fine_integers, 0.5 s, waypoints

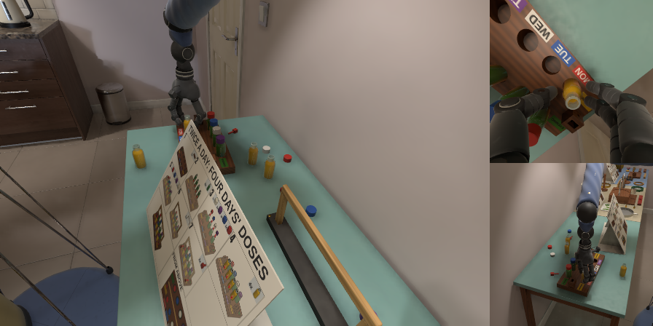R 698 98 71, -1 2 -100, -39 92 2, 49, tips 0 -37 176, 15 35 178, -15 35 178. Camera 337 -680 543, 51 59 -62, 79 -62 6
69843,9793,7142,6302,-30676,-362,4943,0,-3677,17639,1517,3528,17777,-1517,3503,17802

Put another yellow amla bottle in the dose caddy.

70241,8387,12427,6570,-30623,-383,5097,0,-3731,17633,1517,3622,17769,-1517,3609,17793
